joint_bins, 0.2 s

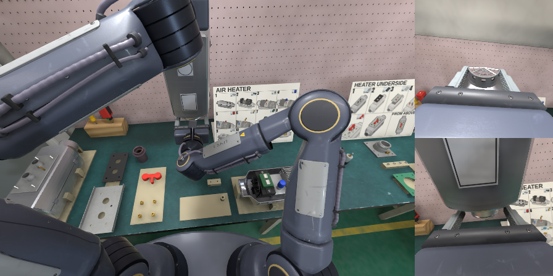R joints -18 46 37 117 -139 85 125, 515 59 267, 100 7 -7, 7 -100 0, 90. L joints -31 8 25 85 -92 61 72, 497 62 601, 99 7 -8, 7 -100 1, 72. Torso joints 517. Base. Head 0 49. Camera 51 1 679, 66 0 -75, 0 -100 0

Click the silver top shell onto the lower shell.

130 130 126 123 125 124 127 210 128 128 128 128 128 128 128 145 128 128 128 128 128 128
